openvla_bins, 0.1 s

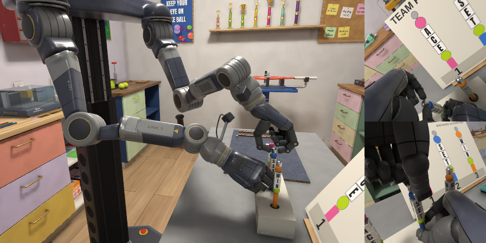R 241 162 634, 73 56 41, 42 11 -90, 0, tips 15 36 124, 16 56 125, 6 45 63, -10 43 56, -22 41 51. L 241 84 616, 2 96 27, -97 -5 24, 6, tips 18 -32 106, 18 -61 108, 7 -45 78, -10 -41 70, -21 -39 63. Base. Camera 412, -2 -96 -28

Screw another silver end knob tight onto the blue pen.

128 128 128 128 128 128 0 128 128 128 128 128 128 128 128 128 128 128 128 128 128 128 128 128 128 128 128 128 0 128 127 128 128 129 128 128 128 128 128 128 128 128 128 128 128 128 128
